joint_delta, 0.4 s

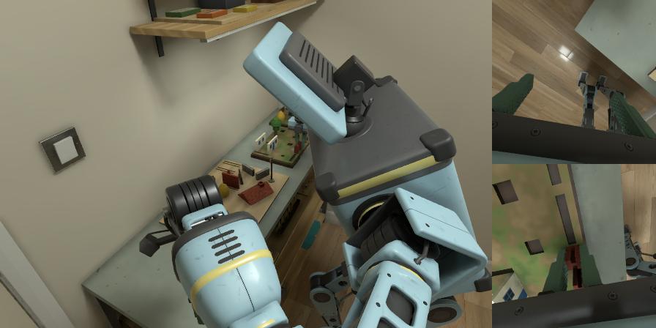R joints 118 130 -100 127 -96 81 -69, 177 -572 48, 0 0 -100, -91 42 0, 18. L joints 145 64 -94 120 110 -102 58, 408 301 244, -1 0 -100, 0 -100 0, 110. Torso joints 378. Base. Camera 290 624 741, 10 -82 -56, -100 -9 -4

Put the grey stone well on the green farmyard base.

R499500502501501501500515 B500500500
